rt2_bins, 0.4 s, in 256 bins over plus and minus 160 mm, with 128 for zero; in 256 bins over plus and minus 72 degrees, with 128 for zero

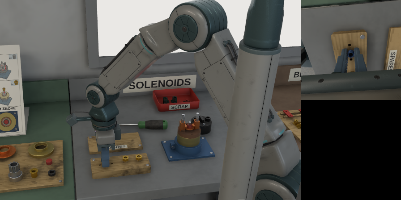R 390 380 34, 0 0 -100, 99 15 0, 13. Base. Camera -546 326 730, 88 -7 -47, -6 -100 3

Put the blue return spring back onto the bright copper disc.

0 133 116 173 128 128 128 236 128 128 128
